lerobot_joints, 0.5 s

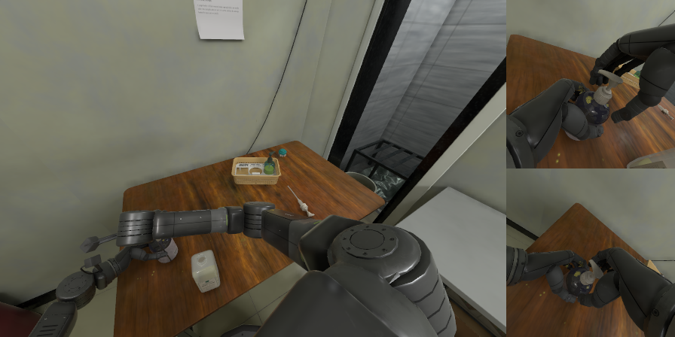R joints 51 12 -62 96 13 -101 74, 499 -22 133, 0 0 -100, 96 -28 0, 63, tips 15 8 125, 21 86 125, 4 85 126, -13 86 121, -28 88 109. L joints 36 20 -47 67 107 -42 -5, 500 -26 75, -34 -84 -42, -93 37 0, 62, tips 15 -8 124, 21 -84 125, 4 -86 125, -13 -88 122, -28 -83 110. Torso joints 320. Base. Head -42 38. Camera 68 -57 673, 57 -53 -63, -67 -74 2
{"right_j1.pos": 50.5, "right_j2.pos": 11.6, "right_j3.pos": -61.6, "right_j4.pos": 96.2, "right_j5.pos": 12.7, "right_j6.pos": -100.7, "right_j7.pos": 74.1, "right_grip.pos": 65, "right_thumb_x.pos": 15.0, "right_thumb_y.pos": 8.1, "right_thumb_z.pos": 124.6, "right_index_x.pos": 21.5, "right_index_y.pos": 86.0, "right_index_z.pos": 125.5, "right_middle_x.pos": 3.9, "right_middle_y.pos": 85.3, "right_middle_z.pos": 125.5, "right_ring_x.pos": -12.7, "right_ring_y.pos": 86.5, "right_ring_z.pos": 121.2, "right_little_x.pos": -27.9, "right_little_y.pos": 87.9, "right_little_z.pos": 109.5, "left_j1.pos": 35.9, "left_j2.pos": 19.8, "left_j3.pos": -46.8, "left_j4.pos": 66.8, "left_j5.pos": 106.6, "left_j6.pos": -42.3, "left_j7.pos": -5.3, "left_grip.pos": 64, "left_thumb_x.pos": 15.2, "left_thumb_y.pos": -8.1, "left_thumb_z.pos": 124.1, "left_index_x.pos": 21.3, "left_index_y.pos": -84.1, "left_index_z.pos": 125.3, "left_middle_x.pos": 3.9, "left_middle_y.pos": -85.9, "left_middle_z.pos": 125.5, "left_ring_x.pos": -12.8, "left_ring_y.pos": -87.5, "left_ring_z.pos": 122.0, "left_little_x.pos": -27.9, "left_little_y.pos": -82.6, "left_little_z.pos": 109.6, "t1.pos": 320.4, "forward.pos": 0.0, "left.pos": 0.0, "turn_left.pos": 0.0, "pan.pos": -41.9, "tilt.pos": 38.0}

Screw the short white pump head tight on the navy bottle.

{"right_j1.pos": 51.6, "right_j2.pos": 20.0, "right_j3.pos": -62.3, "right_j4.pos": 100.3, "right_j5.pos": 24.5, "right_j6.pos": -83.8, "right_j7.pos": 53.4, "right_grip.pos": 66, "right_thumb_x.pos": 14.6, "right_thumb_y.pos": 7.1, "right_thumb_z.pos": 124.8, "right_index_x.pos": 21.4, "right_index_y.pos": 86.1, "right_index_z.pos": 125.5, "right_middle_x.pos": 4.0, "right_middle_y.pos": 85.6, "right_middle_z.pos": 125.5, "right_ring_x.pos": -12.8, "right_ring_y.pos": 86.9, "right_ring_z.pos": 121.1, "right_little_x.pos": -27.3, "right_little_y.pos": 88.3, "right_little_z.pos": 108.5, "left_j1.pos": 35.9, "left_j2.pos": 19.7, "left_j3.pos": -46.7, "left_j4.pos": 66.6, "left_j5.pos": 106.7, "left_j6.pos": -42.4, "left_j7.pos": -5.4, "left_grip.pos": 49, "left_thumb_x.pos": 15.7, "left_thumb_y.pos": -36.2, "left_thumb_z.pos": 120.2, "left_index_x.pos": 20.6, "left_index_y.pos": -67.4, "left_index_z.pos": 123.5, "left_middle_x.pos": 4.0, "left_middle_y.pos": -75.8, "left_middle_z.pos": 124.5, "left_ring_x.pos": -12.3, "left_ring_y.pos": -84.8, "left_ring_z.pos": 122.0, "left_little_x.pos": -27.9, "left_little_y.pos": -82.5, "left_little_z.pos": 109.6, "t1.pos": 321.0, "forward.pos": -0.2, "left.pos": -0.2, "turn_left.pos": 0.0, "pan.pos": -41.9, "tilt.pos": 38.0}
